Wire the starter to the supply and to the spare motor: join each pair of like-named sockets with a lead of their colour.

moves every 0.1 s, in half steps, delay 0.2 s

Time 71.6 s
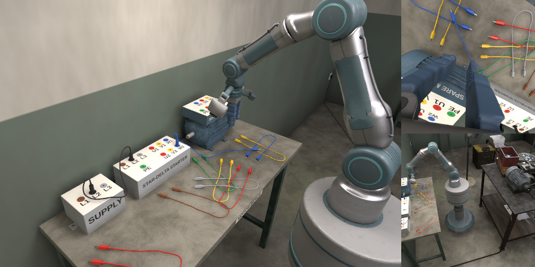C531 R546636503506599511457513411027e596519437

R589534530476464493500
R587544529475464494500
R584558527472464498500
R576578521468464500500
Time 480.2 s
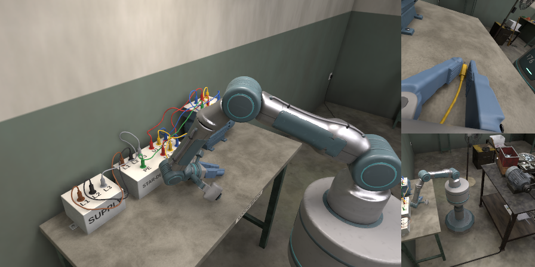C531 R535675471577539551555498417013e537572425

R503500500499500502493
R504502501500500500494
R504502501500500500494
R504502501499500502494
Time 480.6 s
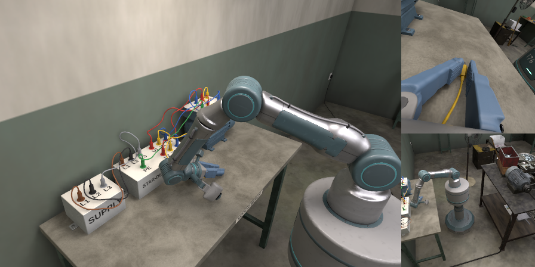C531 R534675471577539551556498417011e537572425

hold
hold
R502498497
R492480487
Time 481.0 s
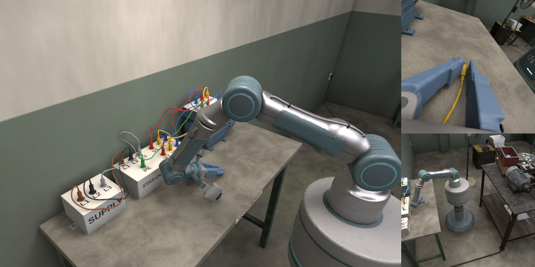C531 R534675471577539551556498417011e537572425

R479454474
R465424459501506506500
R457406450501510513500
R454400451502516521500
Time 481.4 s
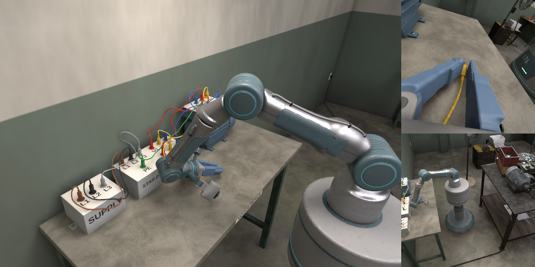C531 R531669467577540551556498417011e538569423

R454398454502520528500
R455396459503524534500
R456392465504526537500
R462388478504528537500
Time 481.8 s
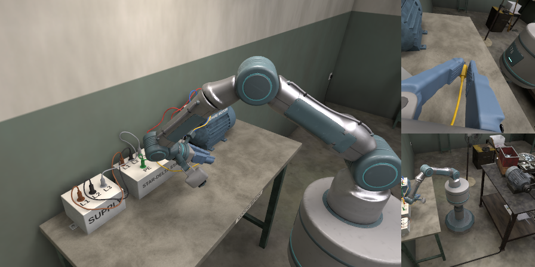C531 R520648457574552542544509411011e544556418

R465386490504528539500
R473386508505530542500
R478386524504532544500
R486392544505532545500
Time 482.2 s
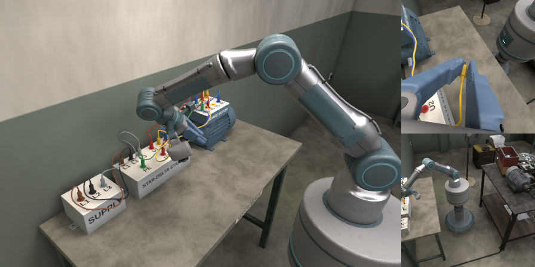C531 R512624453563571530521522405011e554541417

R495398560505532545500
R503408576505530545500
R511418586505530545500
R516430596507532546500
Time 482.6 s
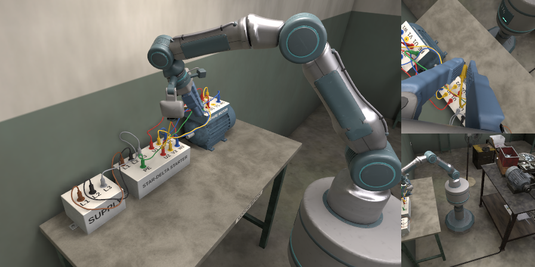C531 R509602464542588520489526404011e568529421

R521440603507532546500
R525452608505530545500
R530462611506528543500
R532476615507528542500
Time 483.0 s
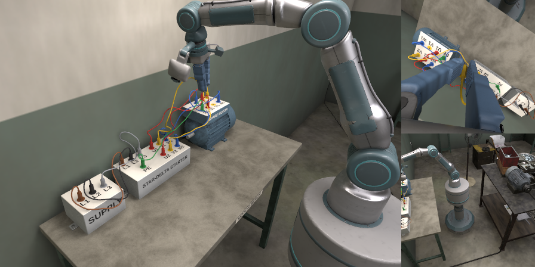C531 R512588485515598516459521411011e583521427

R534490616507528539500
R535510614506526536500
R534528612505524535500
R532552598504520532500
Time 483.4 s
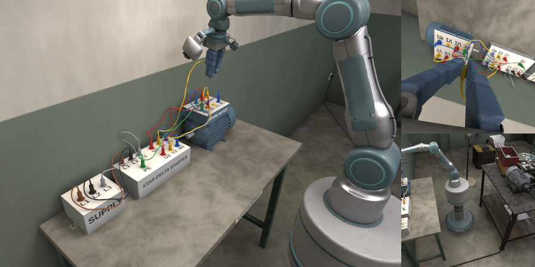C531 R519585509489597520436508423011e595517432

R526576582506518526500
R519598557506512516500
R513610534503506507500
R507602515500502503500
